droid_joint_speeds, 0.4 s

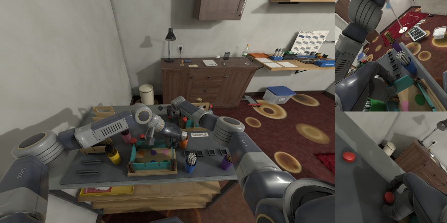R joints 10 70 -81 29 58 -42 24, 739 -137 24, 0 0 -100, 100 6 0, 44, tips 15 17 124, 24 76 125, 6 76 125, -10 40 66, -21 39 59. L joints 17 76 -86 86 96 -59 -31, 427 -89 144, -2 -4 -100, 6 100 -4, 0, tips 15 -38 124, 24 -51 126, 7 -52 125, -10 -43 56, -22 -42 51. Torso joints 599. Base. Camera 118 -14 646, 73 -12 -67, -16 -99 0

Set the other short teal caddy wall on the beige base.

[0.00, 0.00, 0.00, -0.01, 0.00, 0.00, 0.00, 0.55, 0.000, 0.000, 0.000, 0.000, 0.000, 0.000, 0.000, 0.000, 0.000, 0.000, 0.000, 0.000, 0.000, 0.000, 0.000, 0.00, -0.04, -0.05, -0.02, -0.02, 0.05, -0.03, 1.00, 0.000, 0.000, 0.000, 0.000, 0.000, 0.000, 0.000, 0.000, 0.000, 0.000, 0.000, 0.000, 0.000, 0.000, 0.000, 0.000, 0.000, 0.000, 0.000]
